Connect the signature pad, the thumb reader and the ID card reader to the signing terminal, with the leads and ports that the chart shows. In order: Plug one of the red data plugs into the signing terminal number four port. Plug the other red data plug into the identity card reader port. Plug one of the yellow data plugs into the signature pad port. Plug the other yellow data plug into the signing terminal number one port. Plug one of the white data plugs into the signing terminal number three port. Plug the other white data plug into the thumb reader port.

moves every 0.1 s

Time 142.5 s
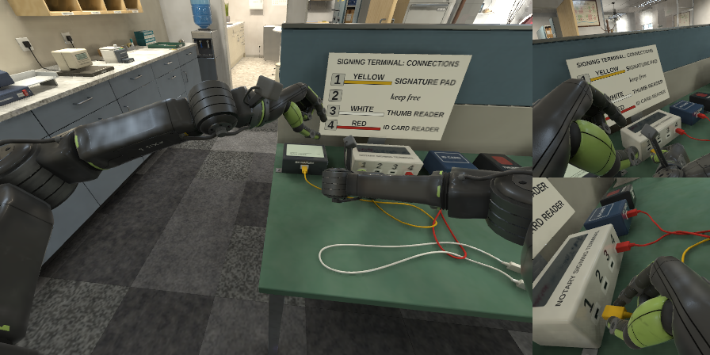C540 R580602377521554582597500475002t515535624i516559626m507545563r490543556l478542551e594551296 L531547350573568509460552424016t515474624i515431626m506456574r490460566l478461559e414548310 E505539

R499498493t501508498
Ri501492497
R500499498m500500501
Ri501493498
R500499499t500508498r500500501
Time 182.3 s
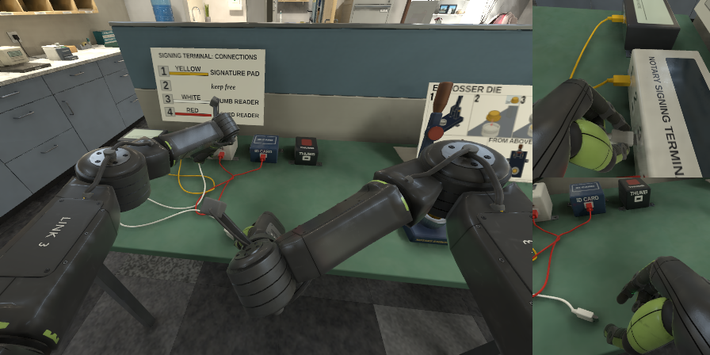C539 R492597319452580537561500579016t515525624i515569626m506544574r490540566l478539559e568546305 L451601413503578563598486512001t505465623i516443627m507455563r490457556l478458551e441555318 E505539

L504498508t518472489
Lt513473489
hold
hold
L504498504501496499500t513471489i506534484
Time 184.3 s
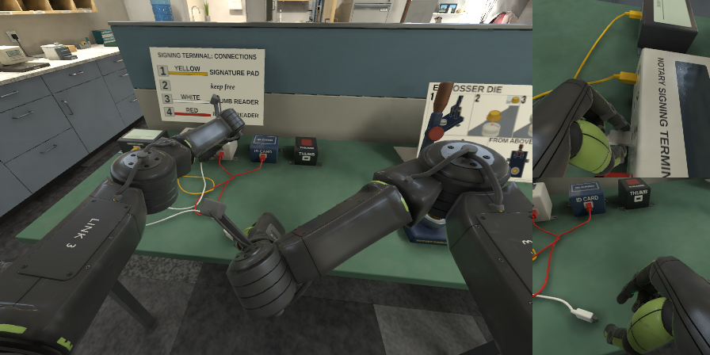C540 R491597319452580537561500579016t515525624i515569626m506544574r490540566l478539559e568546305 L452601413496577564595482527004t502467622i517441627m507455563r490458557l478458551e452556318 E505539

L501493494t510505502i498488498m500500506r500503503l500501503
L501488492t510507502i498488497m500501504r500501506l501502506
L500482489t506502501i499499498m500502504
L501472485500501499500t503501500i500503499m499500505r500500503l500500503
L502466482500502498500t502500500i500504500m499500505r500500502l500500502
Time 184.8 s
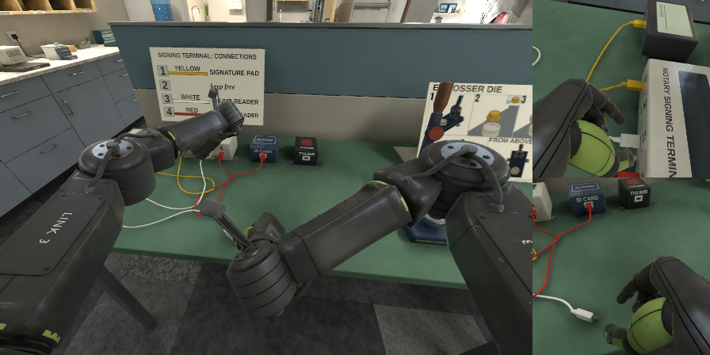C540 R491597319452580537561500579016t515525624i515569626m506544574r490540566l478539559e568546304 L452593408497577564595482526016t513475624i515429625m506457571r490460563l479460557e442550317 E505539

L503473481500506495500m500500502r500500502
L504485481500510492500i500502500m500499502r500500502
L504492481500513490500m500499501l500501501
L505495481500514489500i500501500r500500501
L506496481500514489500
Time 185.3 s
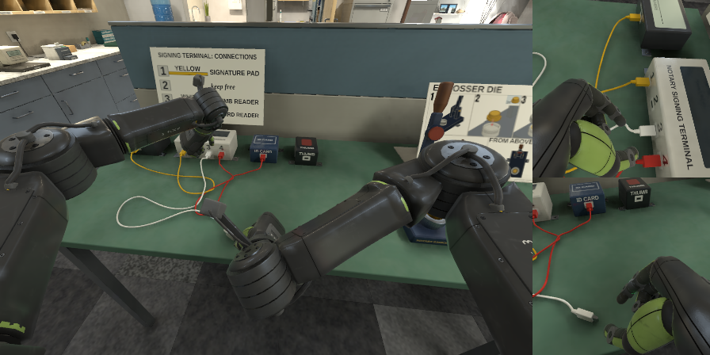C539 R492597319452580537561500579016t515525624i515569626m506544574r490540566l478539559e568546305 L455585398520576562594468508016t514475624i515431625m506457574r490460566l478461559e421544312 E505539

L506497481500514489500
L506497481500514489500
L506497481500514489500
L506497481500514489500
L506498482500514489500
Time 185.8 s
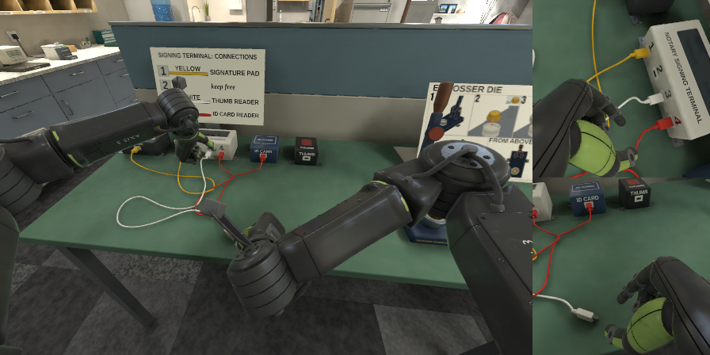C539 R492597319452580537561500579016t515525624i515569626m506544574r490540566l478539559e568546305 L459584387551568553585449485016t514475624i515431625m506456574r490460566l478461559e404547304 E505539

L506498482500514489500
L506497482500515489500
L506497482500515489500
L506498482500514490500
L506498485500511492500
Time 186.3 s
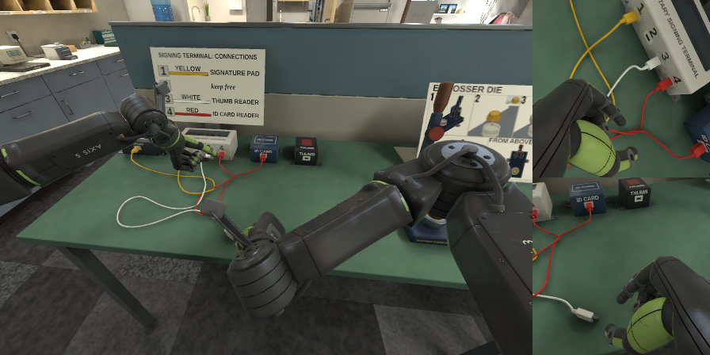C539 R492597319452580537561500579016t515525624i515569626m506544574r490540566l478539559e568546305 L463583377575555535566434464016t514475624i515431625m506456574r490460566l478461559e393551295 E505539

L504498490500508494500
L503498495
L501499497500501499500
hold
hold
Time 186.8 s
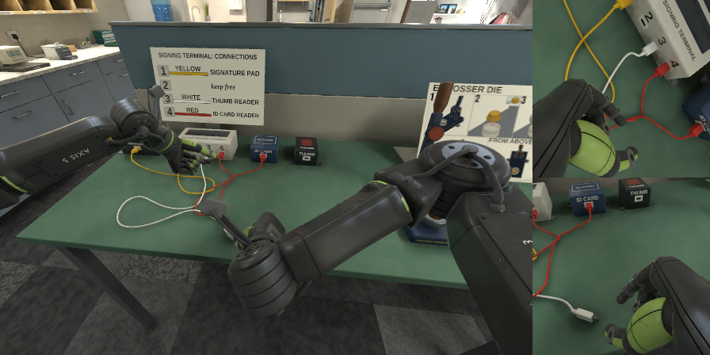C539 R492597319452580537561500579016t515525624i515569626m506544574r490540566l478539559e568546305 L464583374581551530559430460016t514475624i515431625m506456574r490460566l478461559e390552293 E505539

R496504503500501500500
R491510507
R489512509500501501500
R490512508501502501500
R491511507
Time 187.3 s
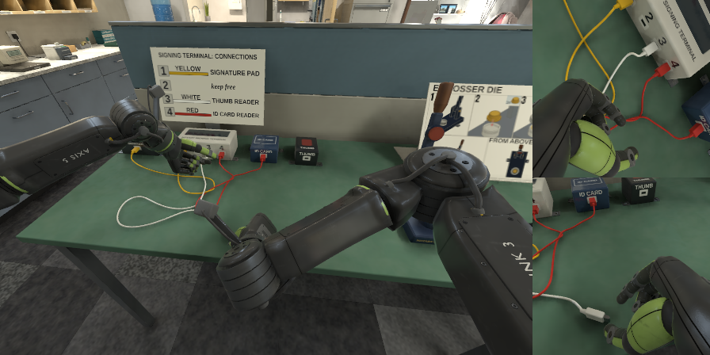C539 R487602323453579538563500578016t515525624i515569626m506544574r490540566l478539559e564549306 L464583374581551530559430460016t514475624i515431625m506456574r490460566l478461559e390552293 E505539

R492510507500501500500
R494508505
R496506503t500505500i500494500
R497506502
R497505502t500505500i501494500
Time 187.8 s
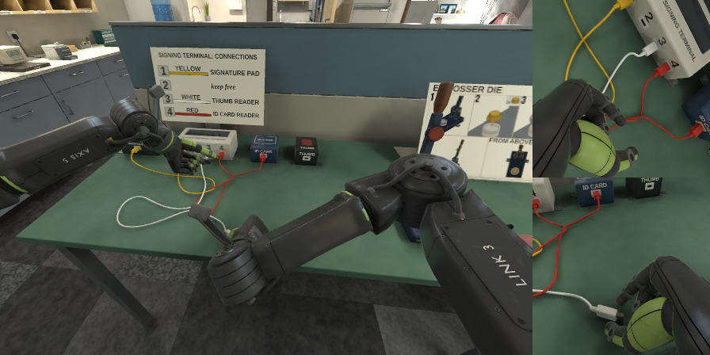C539 R484607326453580538564500577010t515529624i515565626m506544574r490540566l478539559e560552306 L464583374581551530559430460016t514475624i515431625m506456574r490460566l478461559e390552293 E505539

R499503501t500504500i501494500
Rt500504500i501494500
R501499499t500504500i501494500
Rt499504500i500494500
Rt499504500i500494500
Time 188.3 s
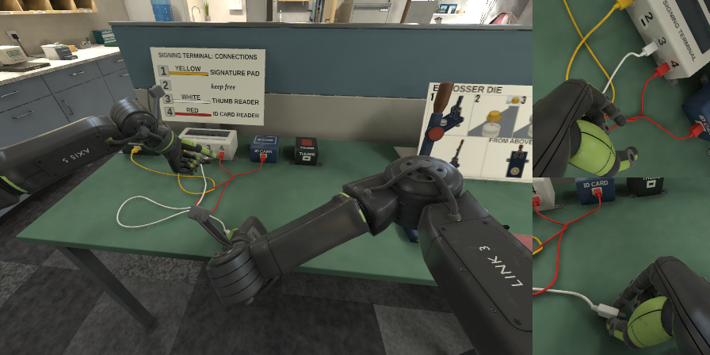C539 R483608326453580538564501577001t515534625i516557626m506544574r490540566l478539559e560553306 L464583374581551530559430460016t514475624i515431625m506456574r490460566l478461559e390552293 E505539

Rt500502499i500496498
Rt501507497i502492496m500500499r500500498l501500499
R500498499t501511496i502490495m500500497r500500497l501500497
R500492499t501507498i501495498r500500497
R501485499m500500497r500500497l500500497
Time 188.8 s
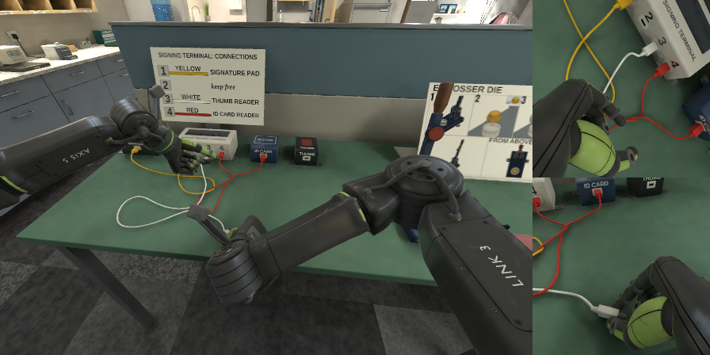C539 R483607326453579538564501577000t515535624i516555625m506544572r490540563l479539557e560552306 L464583374581551530559430460016t514475624i515431625m506456574r490460566l478461559e390552293 E505539

R503479501501498499500m500500497r500500497
R505477504503496498500i501494498m500500497r500500497l500500498
R508481507505492497500
R511486510506488496500m500500497r500501498l500501498
R513489513507486495500 L504499496500503497500
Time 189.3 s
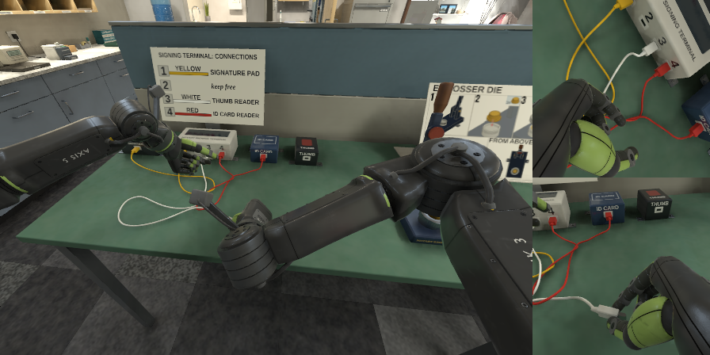C539 R486597330452579538554492584000t515535624i517556625m506544568r490540560l479540554e567544305 L464583374581551530559430460016t514475624i515431625m506456574r490460566l478461559e390552293 E505539

R514490513507485494500 L506499493501506495500
R513490513508485494500m500500499r500501499 L507500489501509492500
R513490513508485494500 L510500485501512489500
R514490513508485494500 L511500484501513488500
R514490513508485495500i501493498 L511500485501513488500
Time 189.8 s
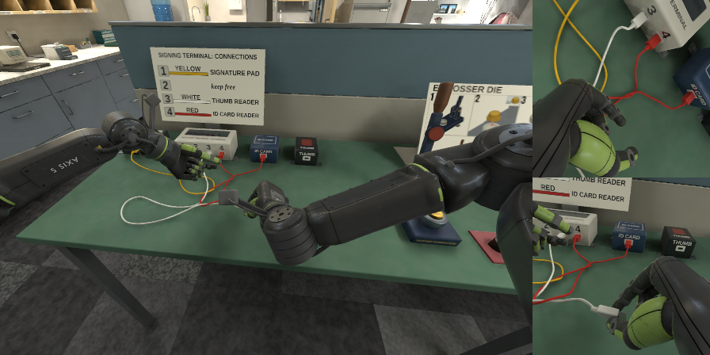C539 R493593337451580535526475593000t515535624i517556625m506544566r490541558l478540553e582537300 L469583368592536514538422450016t514475624i515431625m506456574r490460566l478461559e387556289 E505539

R514490513507485495500i501494498 L511501485501513488500
R514491513507485494500 L512501485502513488500
R513490513508485494500t501507498 L512501485502513489500
R513490513508486495500t501506498 L513501486501512489500
R514490513507486495500e523502487 L516500488501510491500
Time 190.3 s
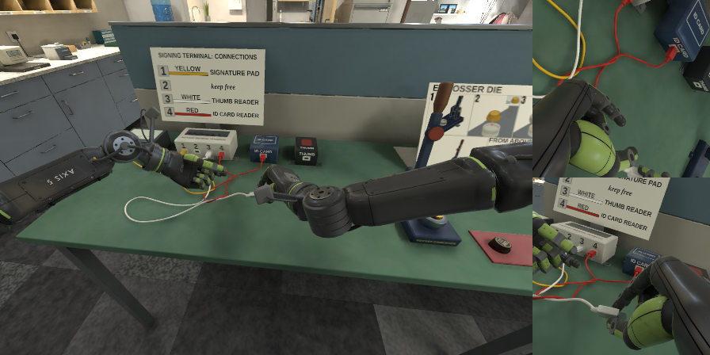C539 R500588345450580533496460592000t515535624i517556625m506544566r490541558l478540553e595534293 L475583359599515491507418443016t514475624i515431625m506456574r490460566l478461559e385563286 E505539

R514491513507485494500e522507488 L521501489501508494500
R514491513508485494500t501506499e520507489 L526501491500505496500
R513490513507486495500e517506490 L529501493500502498500
R511492510505489496500t501507498m500500499 L525501495
R508494506504492497500t501506498i500494498 L517500496
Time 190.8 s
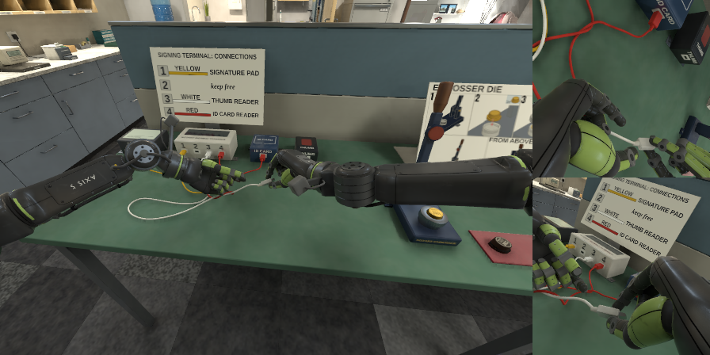C539 R506583351451582530469451581000t516535624i517556625m506544565r490541558l478540553e604536287 L488584355598508484497418442016t514475624i515431625m506456574r490460566l478461559e388566290 E505539

R504496503503495499500 L509500497
hold
hold
hold
hold
hold
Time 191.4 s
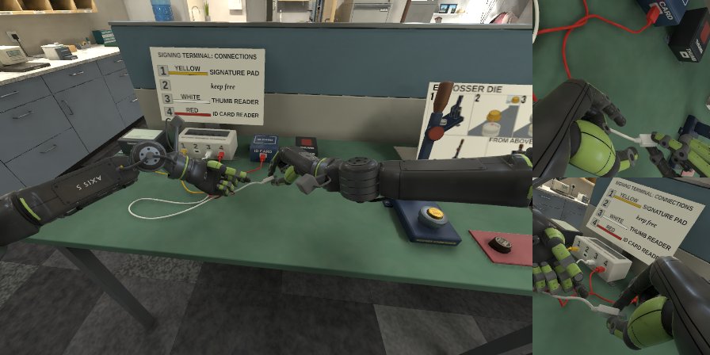C539 R507582352450581530465449579000t516535624i516556625m506544565r490541558l478540553e606536286 L490584354598508484497418442016t514475624i515431625m506456574r490460566l478461559e389566291 E505539

B501496500
B505485499
B510472499
B515459498
B518450498
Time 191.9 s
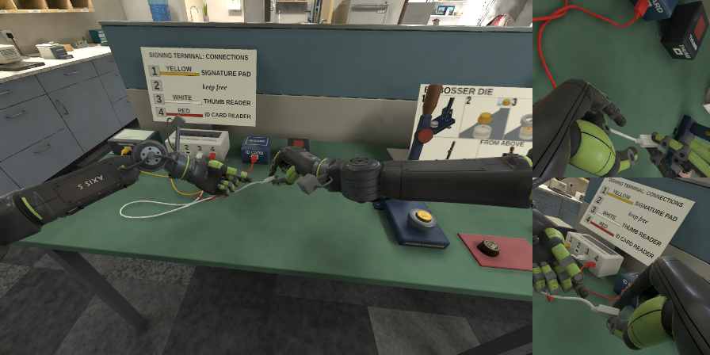C539 R508582353450581530465449579000t516535624i516556625m506544565r490541558l478540553e608536286 L491584355598508484497418442016t514475624i515431625m506456574r490460566l478461559e392566292 E505539

B519446498
B518447498
B517451498
L497498498 B514459498
B510470498
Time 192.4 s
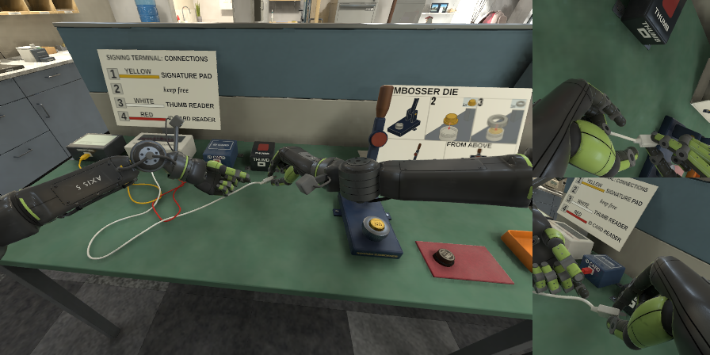C540 R507582352450581530465449579000t516535624i516556625m506544565r490541558l478540553e604536286 L490584354598509484498418442016t514475624i515431625m506456574r490460566l478461559e388566291 E505539

B506484499
hold
hold
hold
hold
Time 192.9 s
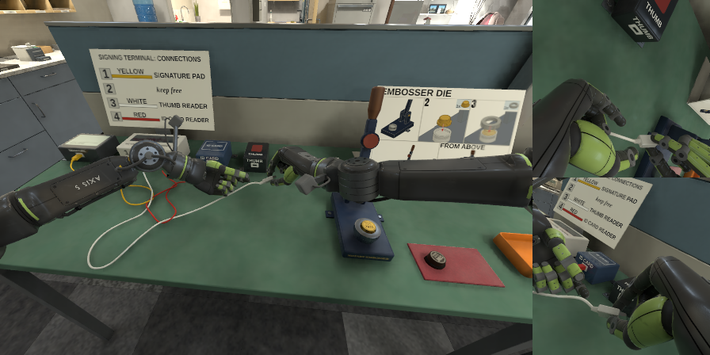C539 R507582352450581530464449579000t516535624i516556625m506544565r490541558l478540553e606536286 L490584354598508484497418442016t514475624i515431625m506456574r490460566l478461559e390566291 E505539

hold
hold
hold
hold
L508500498501500499500
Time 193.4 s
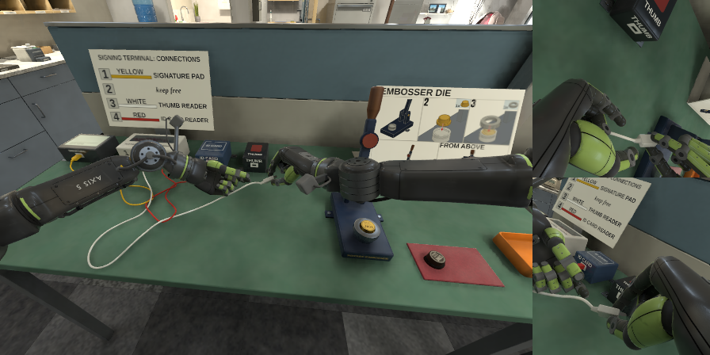C539 R507583352450581530465449579000t516535624i516556625m506544565r490541558l478540553e606536286 L490584354598508484497418442016t514475624i515431625m506456574r490460566l478461559e389566291 E505539

L517502497502500499500
L521503497502500499500
L520502497502500498500
L516501497
L513501497t501495500i500505500
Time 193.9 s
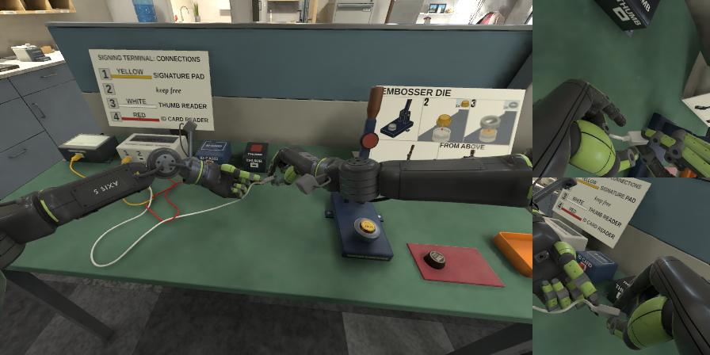C539 R507583352450581530465449579000t516535624i516556625m506544565r490541558l478540553e605536286 L499586353598506484495420440016t514475624i515431625m506456574r490460566l478461559e393568295 E505539

L511500497
L510499497t500495500i500505500
Ri501493498 L507498498t500501500i500505500
Ri501494498r499501499l500501499 L503499499t500501500i500505500
Rt501508498i501493498 Li501505500
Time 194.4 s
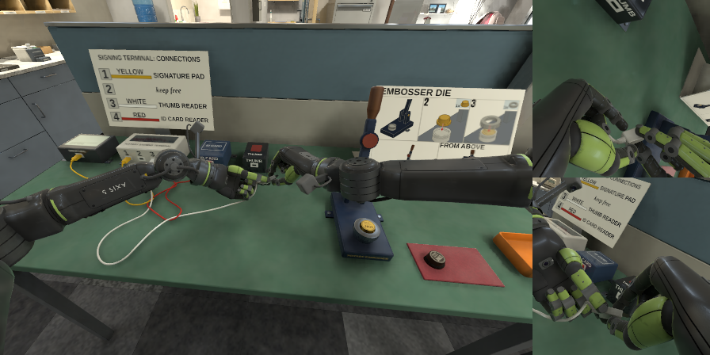C539 R507582353450581530465449579000t515535624i516555625m506544565r490542558l478541553e605536286 L503586352598506484495420440010t515472625i515439626m506456574r490460566l478461559e395568296 E505539

Rt502509497i502492497m500501499 Li501505500
Rt502506498i501495498 Li501505500
Rt502506499i501494498 Lt500498500i500503500
Rm500500501 Lt501492498i501506498r500500499
Rt502508498i501492498m500499500 Lt501486497i502511496m500500497r500500497l501499498
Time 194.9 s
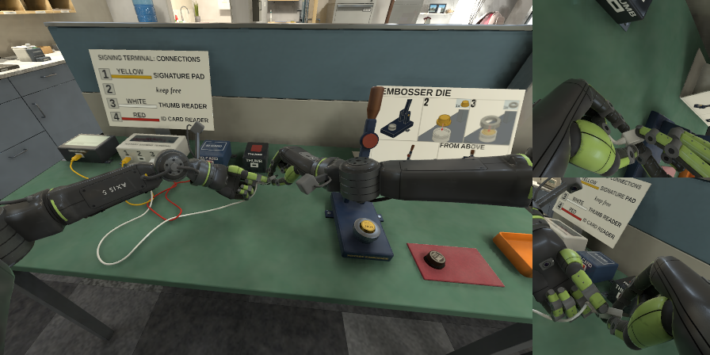C539 R507582352450581530465449579001t515535624i516556625m506545564r490542557l478541552e606536286 L503586352598506484495420440008t515472625i516443626m506456574r490460566l478461559e395568296 E505539

Rt502510497i501491497m500500499r500501499 Lt501483496i502514495
Rt502508497i501492497l500500499 Lm500500497r500500497l501499497
Rt502506498i501494498 Lm500500497r500500497
Rl501500500 Li502515495m500500497r500500497l500500498
Ri501495498m500499501r500499501 Lm500500497r500500497l500500498
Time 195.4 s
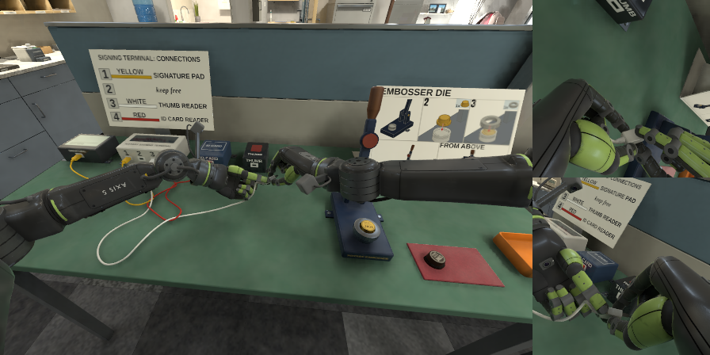C539 R507582352450581530465449579001t515535624i516555625m506545563r490543556l478542552e605536286 L503586352598506484495420440006t515470625i516443626m506456569r490460561l479460556e395568296 E505539

hold
Lt502484495i503516494m500500497r500499497l500499498
Rt502505499i501496499
Rt500502500i500499500 Lm500500497l500499498
Rt500499500i500501500 Lt502484496m500500497r499499498l500499498
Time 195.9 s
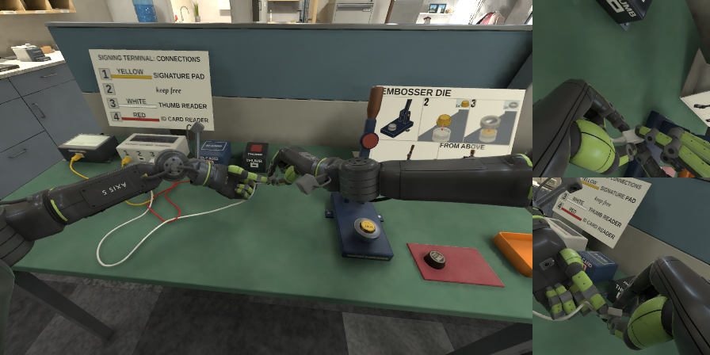C539 R507582352450581530465449579001t515534624i517556626m506544564r490542557l479542552e606536286 L503586352598506484495420440005t514470624i516443626m506456565r490459558l479459553e395568296 E505539

Rt500497500i499503500e502504500
Rt500495500i499505500
Rt501489500i499511500m500501503r500500502l500498502 Lm500499500r500499499
Rt500494500m500500504l501498503
Rr500498506l501498503
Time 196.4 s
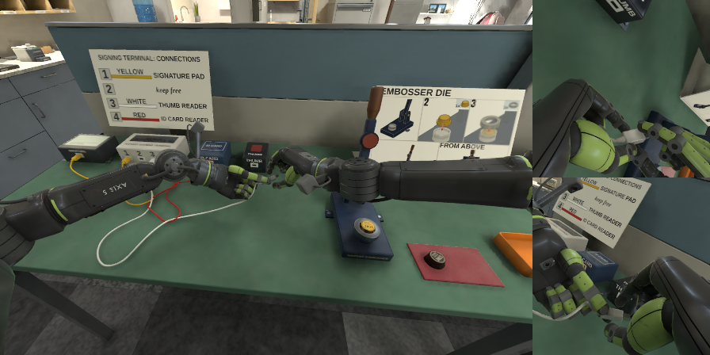C539 R507582352450581530465449579015t515525624i516566625m506545567r490542559l478540554e606537286 L503586352598506484495420440006t514470625i516443626m506455563r490458556l478458551e395568296 E505539

Rm500498505r500499505l500499505
Rr500501503
Rm500499504r500500502
Rr500500502l501500502
R501498499m500501502r500499502
R504494497e503499497
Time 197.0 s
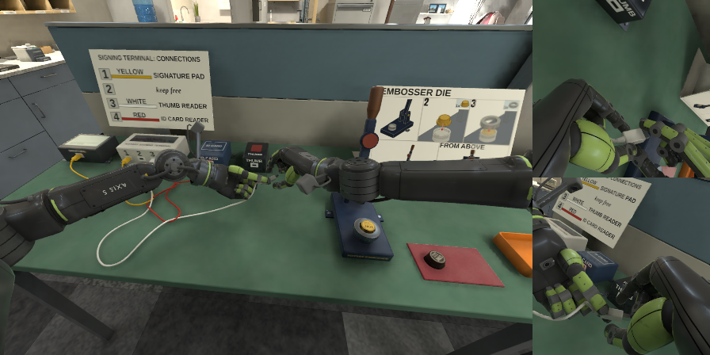C539 R507582352450581530465449579015t514525624i515568625m507543573r490541565l479539560e606537286 L503586352598506484495420440006t514470625i516443626m506455563r490457556l478458551e395568296 E505539

R507488495e508499493 L500499499500499500500
R512481493e511496489 L500499500501497502500
R516477490e515492484 L499499501502494505500
R519473485e517485478 L498499502504491508500
R522471481 L497500502504488510500
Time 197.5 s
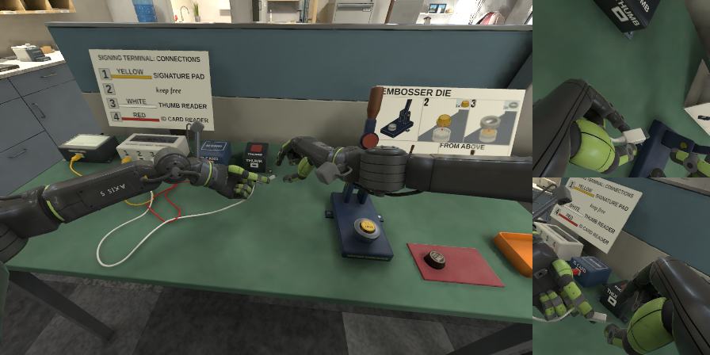C539 R514572348450581530465449579015t514525624i515568625m507543574r490541566l479539560e613533278 L502586354599513493506422437006t514470625i516443626m506455563r490457556l478458551e394564296 E505539

R524470477 L496500502504487511500
R526470475 L496500503505487511500
R527469475 L497500504505487511500
R527469475 L497500504505486511500e509491509
R526470475e510478455 L497500504504486510500
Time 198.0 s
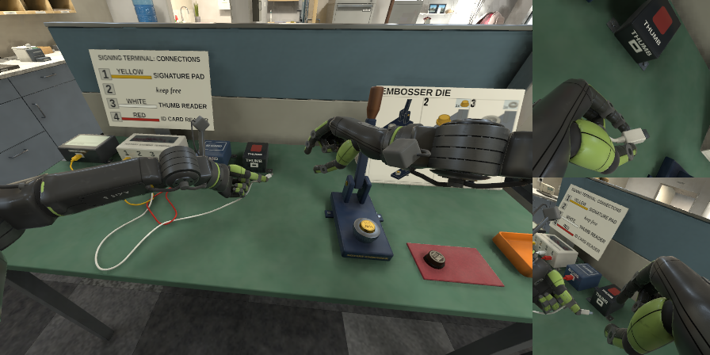C539 R528556335450581530465449578015t514525624i515568625m507543574r490541566l479539560e621519257 L500588357592533519537433436006t514470625i516443626m506455563r490457556l478458551e396558299 E505539

R524471476499500499500e513495461 L498500504504487510500
R520476480e514509472 L498501504505487511500
R514483484e512515482 L498501504505487511500
R508490491 L497501504505487511500
L497501504504487511500
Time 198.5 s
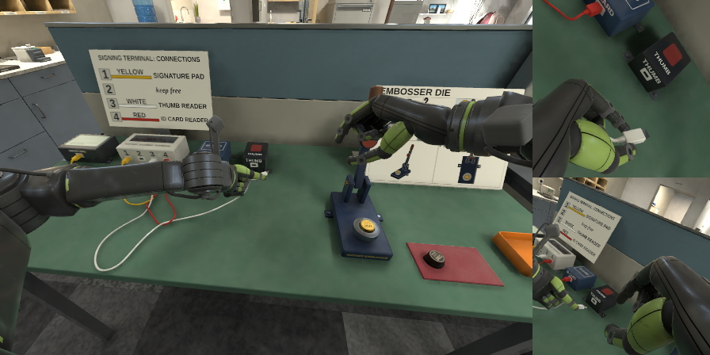C539 R537545326450581530465449579015t514525624i515568625m507543574r490541566l479539560e627522243 L497589361577547544564449443006t514470625i516443626m506455563r490457556l478458551e405556306 E505539

L497501504504486510500
L497502504505486511500
L498501504505487511500
L498501504505487511500
L498502504505486511500
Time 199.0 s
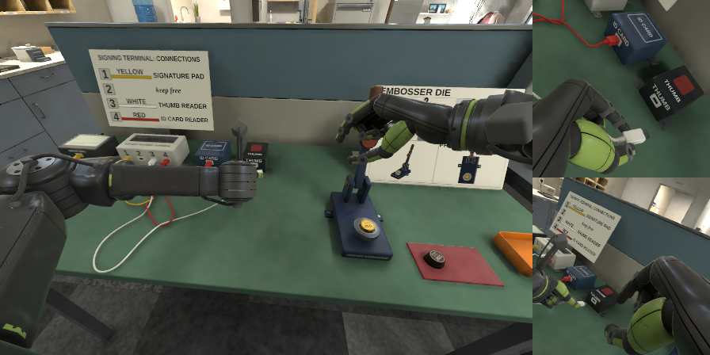C539 R537545326450581530465449579015t514525624i515568625m507543574r490541566l479539560e627522243 L495590365552555566585469458006t514470625i516443626m506455563r490457556l478458551e419554313 E505539

L498502504504486511500e532493511
L498502504504487511500e533486509
L498502505505487511500e532483507
L497503504505487511500e535489506
L498501505505487510500e533489504
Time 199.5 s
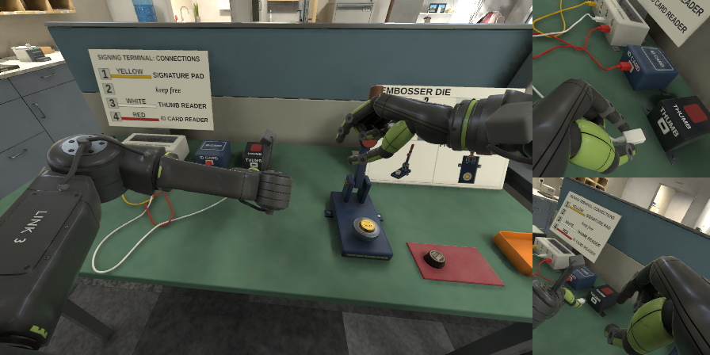C539 R537545326450581530465449579015t514525624i515568625m507543574r490541566l479539560e627522243 L493592368522555580598491480006t514470625i516443626m506455563r490457556l478458551e436548317 E505539

L498504507504488509500e531490502
L498507510503490507500e529494501
L499508514501494505500e522495500
L500511518
L500510516499499501500
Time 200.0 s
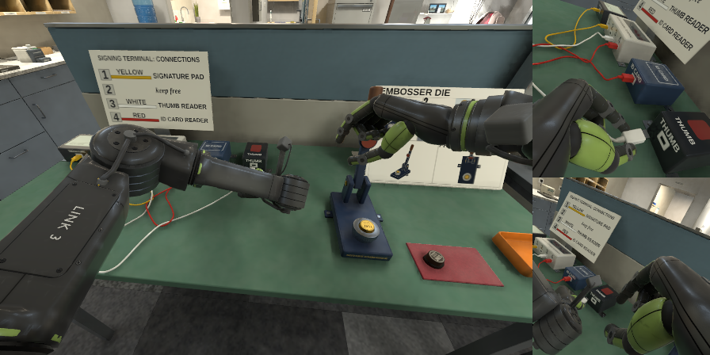C539 R537545326450581530465449579015t514525624i515568625m507543574r490541566l479539560e627522243 L492597375503553585600503494006t514470625i516443626m506455563r490457556l478458551e450546318 E505539

L500508512
L500504506
hold
hold
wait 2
R498499499
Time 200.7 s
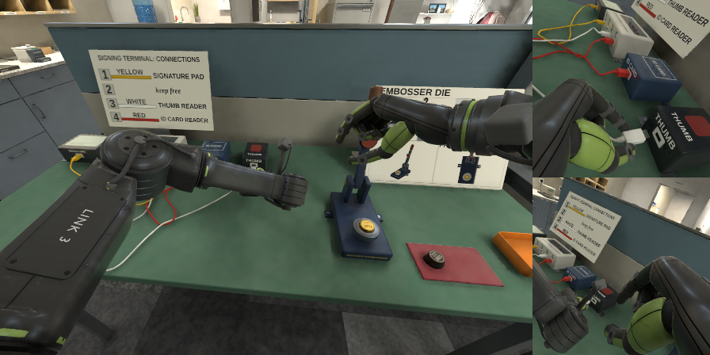C539 R537545326450581530465449579015t514525624i515568625m507543574r490541566l479539560e627522243 L493599379503554584600504495006t514470625i516443626m506455563r490457556l478458551e451548318 E505539

R497499499
hold
hold
hold
L495504506496505497500
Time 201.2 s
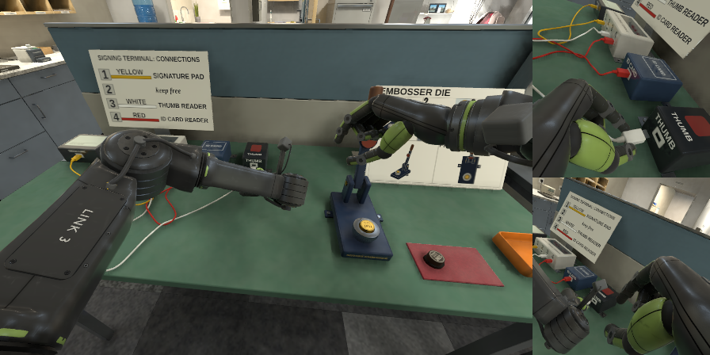C539 R537545326450581530465449579015t514525624i515568625m507543574r490541566l479539560e626522243 L493599379504554584600503494006t514470625i516443626m506455563r490457556l478458551e451548318 E505539

L493507511492509494500
L494505512494507495500
L497502509497504497500
L499500505
L499499501499501499500
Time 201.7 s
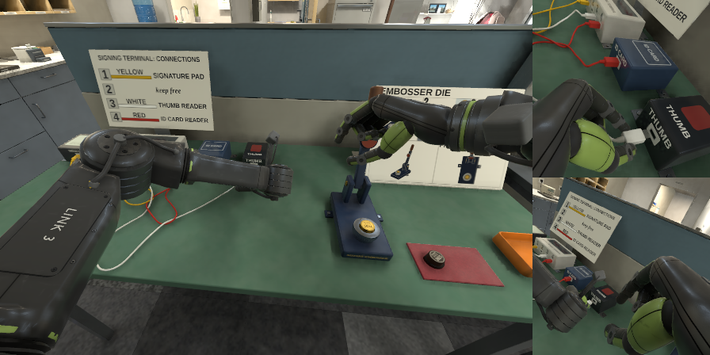C539 R537545326450581530465449579015t514525624i515568625m507543574r490541566l479539560e627522243 L491602384515560578599496485006t514470625i516443626m506455563r490457556l478458551e445547318 E505539

hold
hold
L499499502501500500500
L499499504501500499500
L500499504501499498500
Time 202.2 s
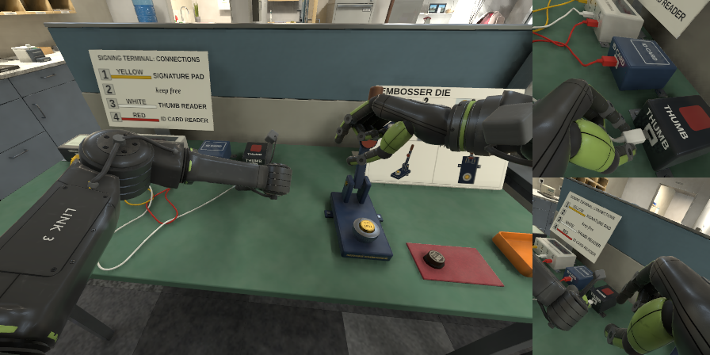C539 R537545326450581530465449579015t514525624i515568625m507543574r490541566l479539560e627522243 L491602385516560578599495484006t514470625i516443626m506455563r490457556l478458551e444547318 E505539

L500498503
L500499502500499499500
L500499503500499498500
L500499504500499498500
L500499504500499499500
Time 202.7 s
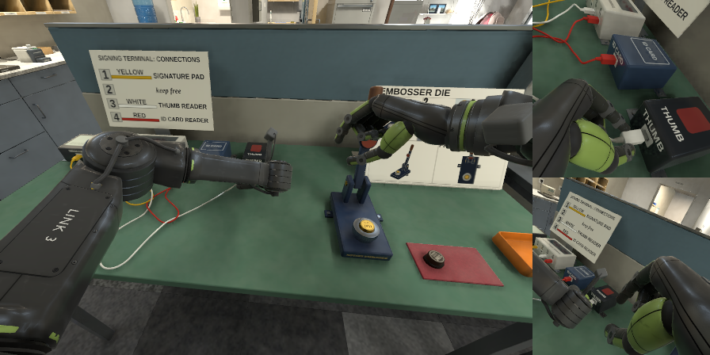C539 R537545326450581530465449579015t514525624i515568625m507543574r490541566l479539560e627522243 L492602387516560579599492486005t512469625i516443626m506455563r490457556l478458551e445548318 E505539

L500499503500499499500
hold
hold
L500498503501496499500t505481495i503519493
L501498504501492498500t506473490i505527488
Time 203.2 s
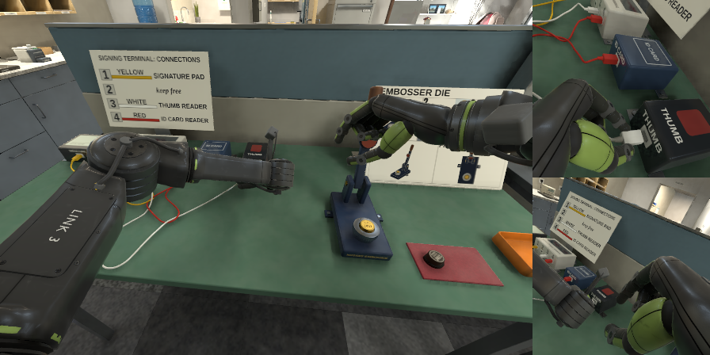C539 R537545326450581530465449579015t514525624i515568625m507543574r490541566l479539560e627522243 L492602388513559579599491491005t511468624i517443626m506455563r490457556l478458551e447548318 E505539

L501498505500490498500t507471489i505529486
L501499505500490498500i505530486
L501499506501491498500
L501498507501492499500t509472489
L500499507501495499500
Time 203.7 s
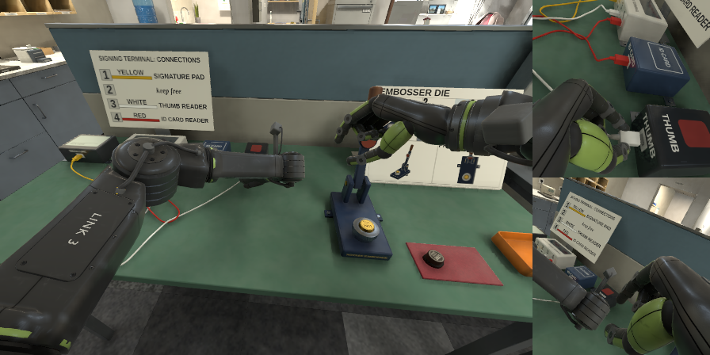C539 R537545326450581530465449579015t514525624i515568625m507543574r490541566l479539560e627522244 L493601389501560580599488507002t507465623i516442627m506454563r490457556l478458551e454551318 E505539

L500500508
L500500510
L500499510
R499500501 L499500507500500500500
hold
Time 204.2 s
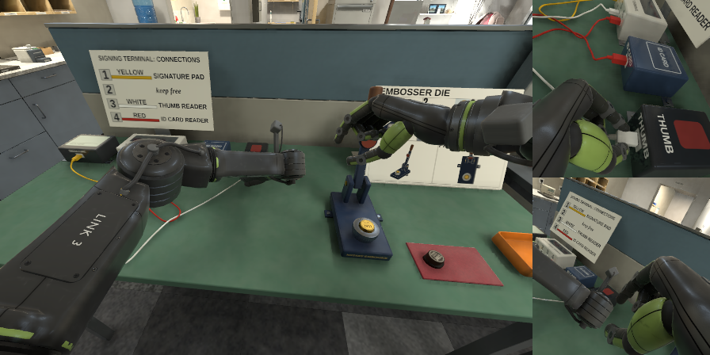C539 R537545326450581530465449579015t514525624i515568625m507543574r490541566l479539560e627522243 L493601390501560580599487508002t506465623i516442627m506454563r490457556l478458551e456551318 E505539

hold
L500500504501496498500t511473489i506533484r500499500
L500500505500493495500
L500500505500492494500t512472490
L500500505501492494500
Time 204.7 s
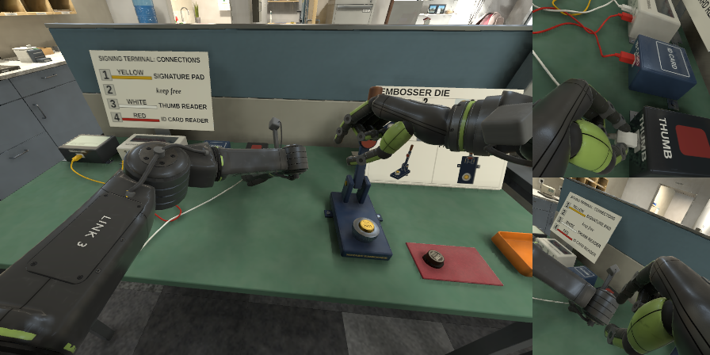C539 R537545326450581530465449579015t514525624i515568625m507543574r490541566l479539560e627522244 L493601391497560580596481518001t504465623i517443627m506454563r490457556l478458551e458552318 E505539

L500500506501492494500
L500500506500492495500
L500500506500495497500
hold
hold
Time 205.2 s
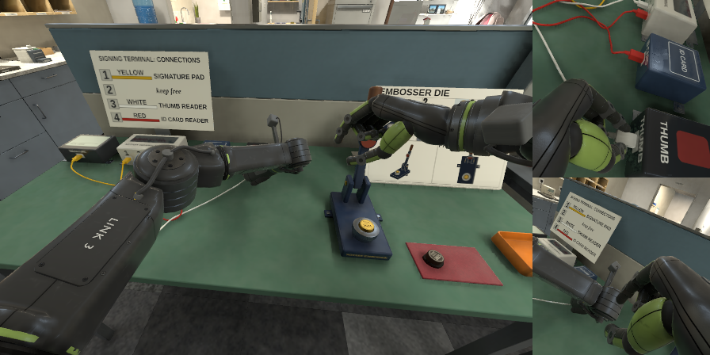C539 R537545326450581530465449579015t514525624i515568625m507543574r490541566l479539560e627522244 L493601391493561579593476527000t503464622i517443627m506454563r490457556l478458551e462554317 E505539

L498500500t514476491i505530486
L498500496t513479493i504527488
Lt512485496i502519492m500501501r500501502l500501501
Lt511497499i500503497m500502507r500503504l501503503
Lt511505501i500491499m500503508r500501506l501502507
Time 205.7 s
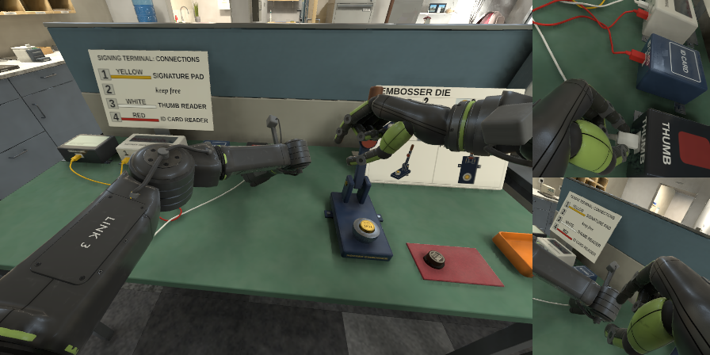C539 R536545326450581530465449579015t514525624i515568625m507543574r490541566l479539560e626522243 L493601389493561579593475527004t506468623i516442626m506456567r490459559l479461553e460553317 E505539

L499499497t511506501i499490499m500501508r500501505
L499497495t509505501i499491500m500500506l500500504
L499495494t504505500i499493500r500500502
L500491491t500503500i500497500m500499502r500500502l500500501
L500484488t498501500r500500502
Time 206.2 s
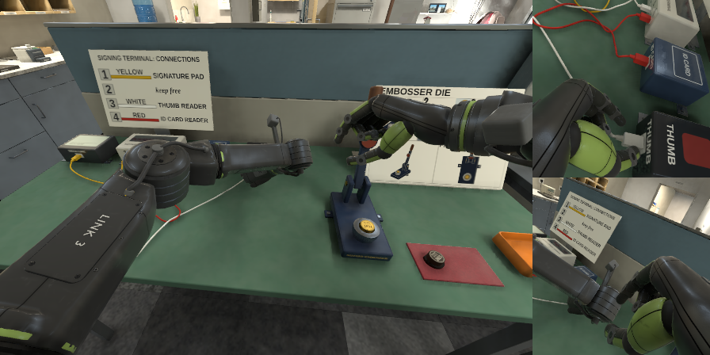C539 R536545325450581530465449579015t514525624i515568625m507543574r490541566l479539560e626522243 L493599386493560579593475527017t517475624i515431625m506456575r490459564l479461559e459552317 E505539

L500473483500500499500i500501500m500500499
L500465479499502498500r500501501
L497463478499506496500r500501501
L494464478498511494500e467466495
L492465479497514493500e463462491
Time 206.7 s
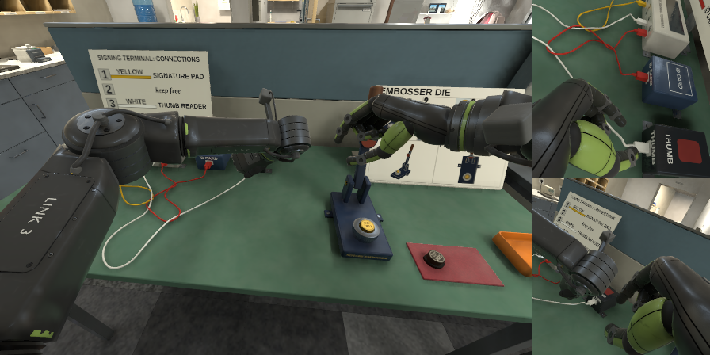C539 R536545325450581530465449579015t514525624i515568625m507543574r490541566l479539560e626522243 L492581375507562578594470516016t515475624i515432625m507457574r490460566l479461559e447538316 E505539

L491465479497514493500e462464487
L491467479496515492500e462472486
L492467480496515492500
L492467480496515492500
L492467480497515492500
